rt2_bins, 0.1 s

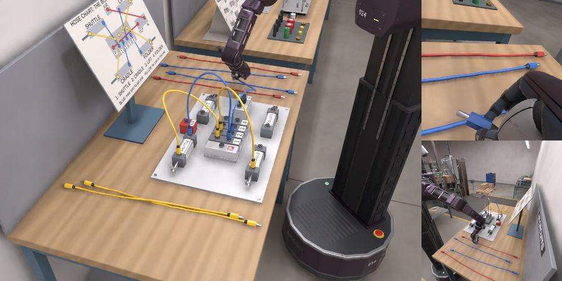R 379 -402 911, 10 -39 -92, -99 -8 -7, 3, tips 13 29 104, 13 51 105, 5 38 52, -9 36 47, -18 36 42. Base. Camera 1180 922 1839, -35 -69 -64, -89 46 -1

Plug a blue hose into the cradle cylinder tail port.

0 129 130 137 128 128 128 255 128 128 128 128 128 128 128 128 128 128 128 128 128 128 128 128 128 128
